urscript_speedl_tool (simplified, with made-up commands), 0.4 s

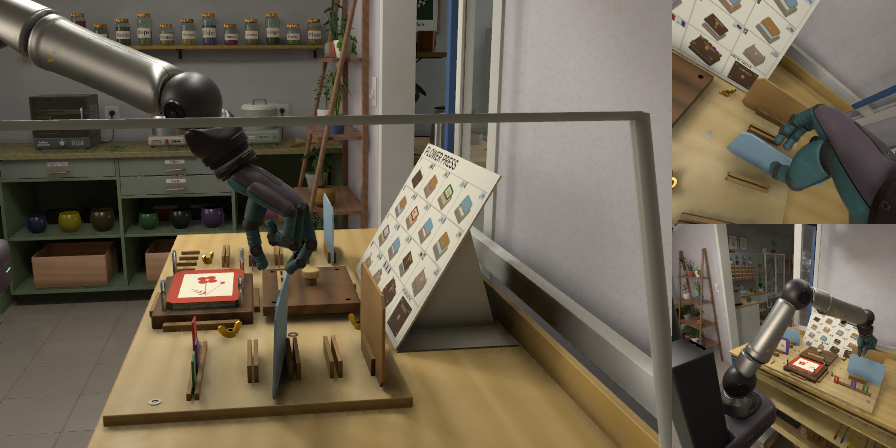R -81 263 912, -6 100 0, 100 6 0, 24, tips 15 28 124, 24 67 126, 6 66 126, -10 40 66, -21 39 59. Base. Camera 427, 0 23 97, 100 1 0

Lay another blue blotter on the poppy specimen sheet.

speedl(in_tool([-0.037, 0.012, 0.006, -0.06, 0.02, 0.02]), a=5)
rq_move(191)
set_thumb([0.000, 0.000, 0.000])
set_index([0.000, 0.000, 0.000])
set_middle([0.000, 0.000, 0.000])
set_ring([0.000, 0.000, 0.000])
set_little([0.000, 0.000, 0.000])
set_base([0.000, 0.000, 0.000])
